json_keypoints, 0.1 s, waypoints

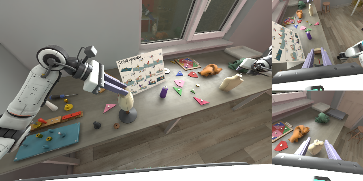R 595 -759 984, 54 -58 -61, -73 -68 1, 64. L 434 32 1034, 12 -70 -71, -99 -17 0, 29. Base. Camera 148 -5 1351, 66 -4 -75, -6 -100 0
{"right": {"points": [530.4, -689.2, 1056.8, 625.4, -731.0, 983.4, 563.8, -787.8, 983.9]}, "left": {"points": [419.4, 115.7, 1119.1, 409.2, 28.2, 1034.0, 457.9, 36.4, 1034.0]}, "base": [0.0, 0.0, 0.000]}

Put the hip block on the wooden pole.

{"right": {"points": [529.5, -689.1, 1056.6, 624.6, -730.9, 983.2, 562.9, -787.8, 983.7]}, "left": {"points": [419.5, 115.6, 1113.4, 414.1, 29.0, 1028.2, 452.9, 35.5, 1028.2]}}
